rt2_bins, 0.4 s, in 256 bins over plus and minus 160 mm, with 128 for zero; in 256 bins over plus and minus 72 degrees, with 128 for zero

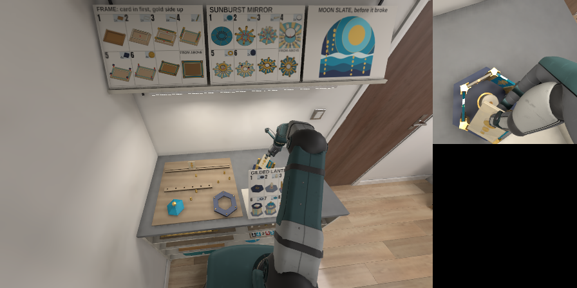R 657 -151 1013, -18 51 -84, 43 -73 -53, 0, tips 15 41 125, 16 55 126, 6 44 67. Base. Camera 23 173 1706, 74 1 -68, 1 -100 0

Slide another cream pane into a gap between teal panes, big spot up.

0 129 131 124 127 125 129 255 128 128 128 128 128 128 128 128 128 128 128 128
